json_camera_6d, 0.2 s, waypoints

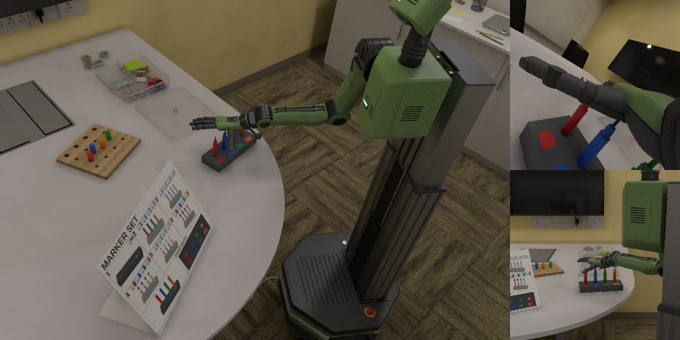R -161 -114 1760, -54 59 60, -84 -38 -38, 96, tips 123 12 37, 27 143 97, 4 153 102, -17 145 97. Base. Camera 1247, 8 -71 -70
{"arm": {"position": [-0.161, -0.114, 1.760], "rotation": [-0.006, 0.706, -0.708, -0.843, -0.385, -0.377], "gripper": 0.096, "thumb": [0.123, 0.012, 0.037], "index": [0.027, 0.143, 0.097], "middle": [0.004, 0.153, 0.102], "ring": [-0.017, 0.145, 0.097]}, "base": [0.000, 0.000, 0.000]}

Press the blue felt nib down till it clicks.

{"arm": {"position": [-0.159, -0.111, 1.773], "rotation": [0.023, 0.709, -0.705, -0.842, -0.366, -0.395], "gripper": 0.096, "thumb": [0.124, 0.013, 0.037], "index": [0.027, 0.143, 0.097], "middle": [0.005, 0.152, 0.103], "ring": [-0.017, 0.145, 0.097]}, "base": [0.000, 0.000, 0.001]}
